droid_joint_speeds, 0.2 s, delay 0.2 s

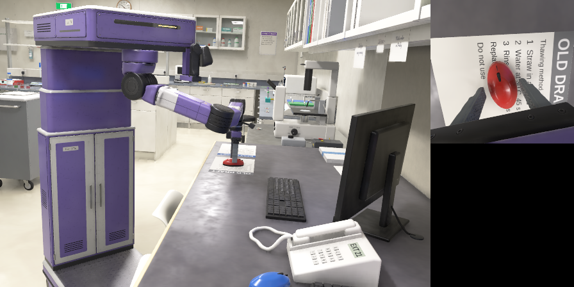R joints -26 74 -91 107 -105 95 78, 421 466 886, 0 -1 -100, 82 -57 0, 70. Torso joints 420. Camera 1854 -824 1376, -76 62 -21, 62 78 5

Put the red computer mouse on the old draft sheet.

[-0.12, 0.21, 0.23, -0.14, 0.24, 0.13, -0.04, 0.00, 0.000]
